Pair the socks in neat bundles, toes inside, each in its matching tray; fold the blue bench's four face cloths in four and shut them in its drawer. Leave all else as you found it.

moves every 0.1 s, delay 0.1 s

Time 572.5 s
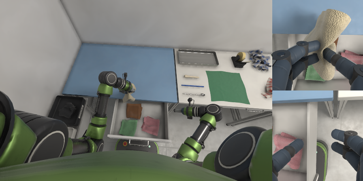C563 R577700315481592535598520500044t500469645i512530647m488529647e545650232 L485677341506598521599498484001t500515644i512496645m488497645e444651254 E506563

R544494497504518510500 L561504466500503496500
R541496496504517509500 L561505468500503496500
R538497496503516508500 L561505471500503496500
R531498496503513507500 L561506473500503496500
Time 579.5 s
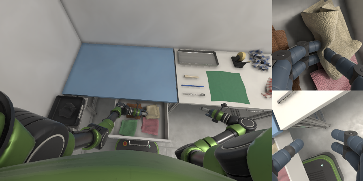C563 R617696312491587548586531460044t500469645i512530647m488529647e558651244 L517743325568571518569447450000t500515644i512497645m488498644e449649267 E506563

hold
Li500521488m500519489
Lt500480490i500511493m500510494
Lt500497498i500493499m500492500
Lt500510501i500480501m500479502
Lt500512502i500479502m500478502
Lt500514502i500480502m500479502
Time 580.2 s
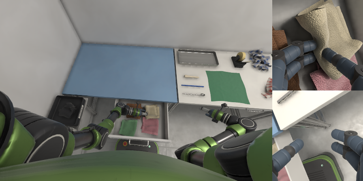C563 R617696312491587548586531460044t500469645i512530647m488529647e558651244 L517743325568571518569447450015t500518644i512486645m488486645e449650267 E506563

Lt500506501i500492501m500491501
Lt500501500i500498500m500498500
hold
Lt500495499i500504499m500504499
Lt500492498i500506499m500506499
Lt500492498i500507499m500506499
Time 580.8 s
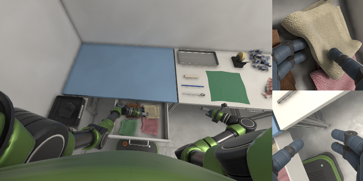C563 R617696312491587548586531460044t500469645i512530647m488529647e558651244 L517743325568571518569447450034t500526645i512474646m488475646e449650267 E506563

L499499499t500495499i500504499
L498498499t500499500i500502500
L496496500m500501500
L495492500t500501501
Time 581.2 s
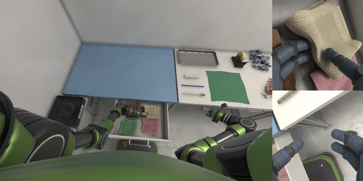C563 R617696312491587548586531460044t500469645i512530647m488529647e558651244 L517743324568571518569447450022t500519644i512480645m488480646e448650267 E506563

L494489500500500501500t500502501m500499501
L497486499501498505500i500499501
L499484498503496509500t500506501i500495501m500495501
L503480496504495513500
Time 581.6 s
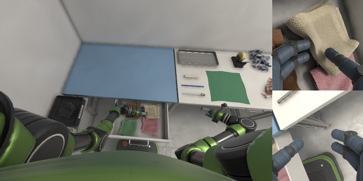C563 R617696312491587548586531460044t500469645i512530647m488529647e558651244 L516740325567572519570448451024t500520645i512480646m488480646e447650263 E506563

L504477495505495514500
L506475496505494514500
L507475496505494514500
L508477498506495515500
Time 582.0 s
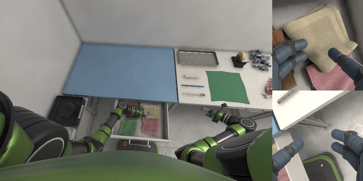C563 R617696312491587548586531460044t500469645i512530647m488529647e558651244 L517734324554581525579462452033t500525645i512476647m488476647e443651251 E506563

L510478498507496517500
L512479500507496518500
L514480501508496518500
L516481503508496518500
